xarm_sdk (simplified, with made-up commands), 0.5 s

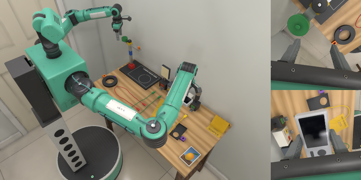R 509 -512 306, 0 0 -100, -100 -3 0, 57. L 610 223 328, 1 1 -100, -78 -62 -1, 66. Base. Camera -130 -926 1158, 41 55 -73, 77 -64 -4
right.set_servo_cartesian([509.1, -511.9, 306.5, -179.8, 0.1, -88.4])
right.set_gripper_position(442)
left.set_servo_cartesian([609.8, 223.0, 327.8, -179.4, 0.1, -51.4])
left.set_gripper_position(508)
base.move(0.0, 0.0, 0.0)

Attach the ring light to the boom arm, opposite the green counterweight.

right.set_servo_cartesian([509.5, -511.1, 307.5, -179.8, 0.1, -88.4])
right.set_gripper_position(366)
left.set_servo_cartesian([513.0, 219.3, 229.8, -180.2, -0.1, -27.5])
left.set_gripper_position(593)
base.move(-0.1, 0.0, 0.0)
